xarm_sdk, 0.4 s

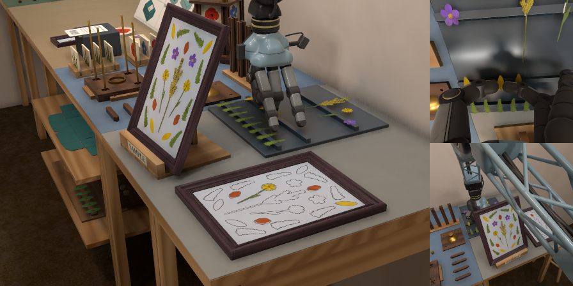R 794 151 24, -1 0 -100, -5 -100 0, 6, tips 0 -17 157, 30 118 162, 0 12 159, -30 118 162. Camera 252 -1013 560, 30 85 -44, 93 -36 -4
arm.set_servo_cartesian([793.9, 150.8, 24.0, 179.9, 0.3, -2.6])
arm.set_gripper_position(33)
arm.move_thumb(0.0, -17.1, 157.4)
arm.move_index(30.3, 118.5, 162.4)
arm.move_middle(0.0, 12.1, 159.5)
arm.move_ring(-30.3, 118.4, 162.4)

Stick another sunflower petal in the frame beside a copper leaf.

arm.set_servo_cartesian([792.7, 124.9, 42.1, 179.8, 0.3, -3.9])
arm.set_gripper_position(24)
arm.move_thumb(0.0, -16.0, 157.3)
arm.move_index(30.3, 118.5, 162.2)
arm.move_middle(0.0, 11.9, 159.4)
arm.move_ring(-30.3, 117.8, 163.0)
